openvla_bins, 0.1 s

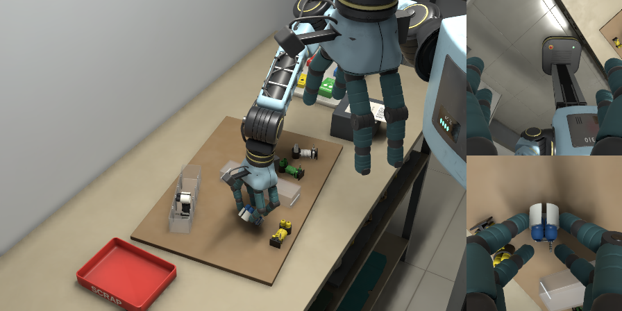R 45 117 1437, -8 81 58, -60 -50 62, 25, tips 19 -21 131, 19 21 131, -19 19 131, -19 -19 131. L 128 -36 706, 0 79 61, -32 -58 75, 112, tips 19 66 131, 19 -66 131, -19 -66 131, -19 66 131. Base. Camera 1040, 0 -79 -61

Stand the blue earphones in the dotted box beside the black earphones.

134 125 130 133 134 120 51 128 128 128 128 128 128 128 128 128 128 128 128 128 128 128 128 128 128 255 128 128 128 128 128 128 128 128 128 128 128 128 128 128 128
